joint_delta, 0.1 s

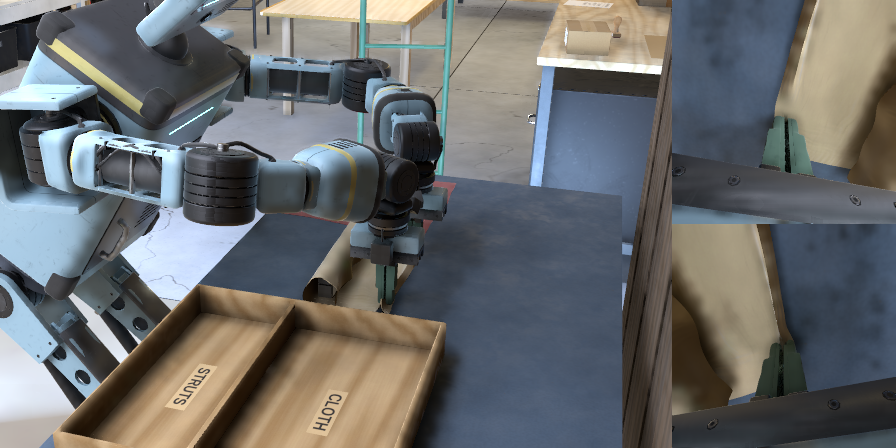R joints 127 22 -103 86 -85 78 -27, 563 -96 814, 1 1 -100, 100 0 1, 2. L joints 119 22 -92 85 87 -86 -27, 565 87 814, 2 0 -100, -100 0 -2, 2. Torso joints 329. Base. Camera 863 -1328 1497, -27 87 -40, 95 30 1

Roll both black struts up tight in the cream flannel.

R502505499514500503509499 L500507501516502496508501 B500500500
